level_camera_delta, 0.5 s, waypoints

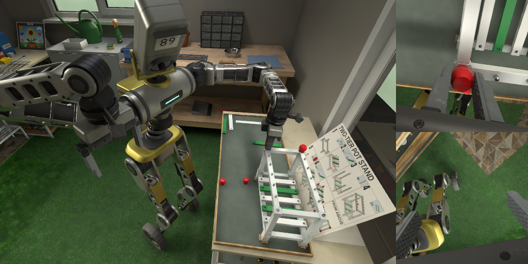R -195 370 340, 0 100 0, -62 0 -78, 110. L 284 595 604, 0 100 0, -21 0 -98, 27. Base. Camera 844, -1 66 76, 100 1 0

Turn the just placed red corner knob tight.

L500500500500627500474 B500500500
